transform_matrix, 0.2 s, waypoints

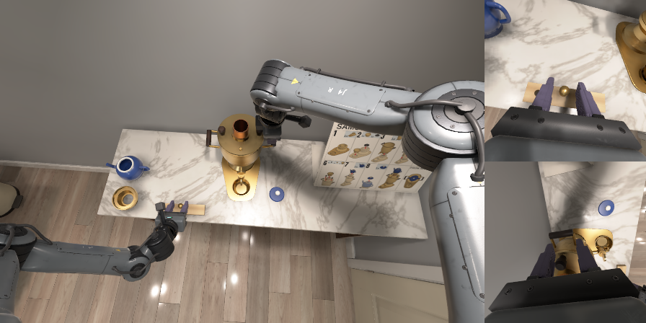R 570 -63 267, 15 -10 -98, -99 -6 -15, 42. L 353 258 46, 71 3 -71, 4 -100 0, 44. Base. Head 5 69. Camera 216 4 916, 36 3 -93, 8 -100 0
right matrix: 0.045 -0.987 0.154 0.570 -0.993 -0.062 -0.102 -0.063 0.110 -0.148 -0.983 0.267; gripper: 0.042
left matrix: 0.706 0.039 0.707 0.353 0.024 -0.999 0.030 0.258 0.708 -0.004 -0.706 0.046; gripper: 0.044
base: 0.000 0.000 0.000
head: 0.080 1.202

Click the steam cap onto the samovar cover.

right matrix: 0.252 -0.935 0.250 0.552 -0.948 -0.291 -0.129 -0.078 0.193 -0.205 -0.960 0.247
left matrix: 0.706 0.038 0.707 0.355 0.024 -0.999 0.030 0.257 0.707 -0.004 -0.707 0.040; gripper: 0.004
head: 0.078 1.202
